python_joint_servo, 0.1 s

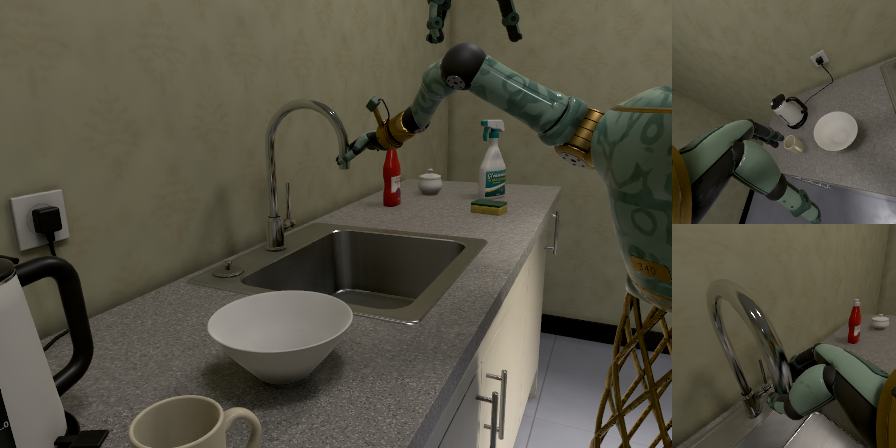R joints 126 14 -72 99 138 -34 -34, 366 -596 395, 79 -23 -57, -28 -96 0, 13, tips 14 27 103, 18 50 104, 3 55 104. L joints 156 -11 66 38 -50 -95 46, 380 -33 598, 0 0 -100, -100 0 0, 81, tips 13 10 103, 18 -89 104, 3 -89 105. Torso joints 758. Camera 701 494 537, -27 -93 -24, -96 29 -3
right.servo_j([2.194, 0.248, -1.250, 1.720, 2.411, -0.600, -0.593])
right.gripper.move(0.013)
right.move_thumb(0.014, 0.027, 0.103)
right.move_index(0.018, 0.050, 0.104)
right.move_middle(0.003, 0.055, 0.104)
left.servo_j([2.714, -0.199, 1.157, 0.668, -0.879, -1.662, 0.797])
left.gripper.move(0.081)
left.move_thumb(0.013, 0.010, 0.103)
left.move_index(0.018, -0.089, 0.104)
left.move_middle(0.003, -0.089, 0.105)
torso.move(0.758)

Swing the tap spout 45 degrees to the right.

right.servo_j([2.213, 0.345, -1.275, 1.639, 2.365, -0.576, -0.571])
right.gripper.move(0.000)
right.move_thumb(0.013, 0.035, 0.101)
right.move_index(0.018, 0.047, 0.102)
right.move_middle(0.003, 0.051, 0.104)
left.servo_j([2.720, -0.198, 1.158, 0.672, -0.878, -1.663, 0.800])
